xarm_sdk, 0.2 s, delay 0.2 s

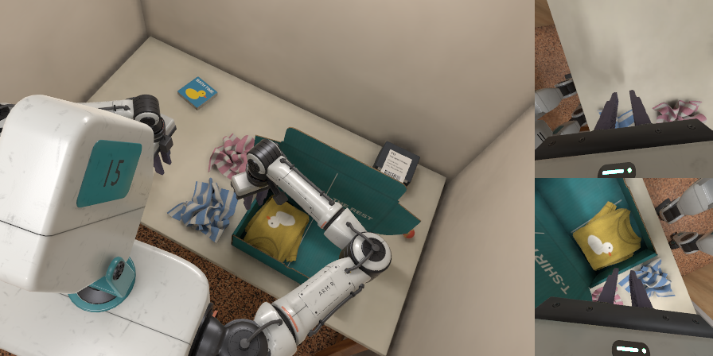R 452 -142 135, 2 2 -100, -69 73 0, 26. L 484 146 93, 1 -4 -100, 99 -13 1, 27. Base. Camera -27 -229 1179, 47 6 -88, 32 -94 11
right.set_servo_cartesian([452.0, -142.4, 134.5, 179.9, 1.8, -136.5])
right.set_gripper_position(169)
left.set_servo_cartesian([484.4, 145.9, 92.9, 179.3, 2.5, 82.7])
left.set_gripper_position(182)
base.move(0.0, 0.0, 0.0)

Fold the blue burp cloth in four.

right.set_servo_cartesian([472.9, -114.9, 125.8, 179.8, 2.2, -119.8])
left.set_servo_cartesian([493.4, 110.5, 90.6, 180.0, 2.9, 88.1])
base.move(0.0, 0.1, 0.0)
